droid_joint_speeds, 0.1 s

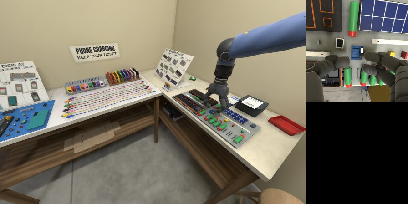R joints 128 21 -129 103 -66 31 -68, 746 -128 42, -7 -9 -99, -61 -79 11, 27, tips 0 -26 158, 15 24 160, -15 24 160. Torso joints 445. Camera 136 30 476, 74 31 -60, 38 -92 0

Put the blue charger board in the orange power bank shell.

[-0.08, 0.03, 0.00, 0.01, 0.02, -0.07, 0.09, 0.82, 0.000, 0.000, 0.000, 0.000, 0.000, 0.000, 0.000, 0.000, 0.000, 0.000]
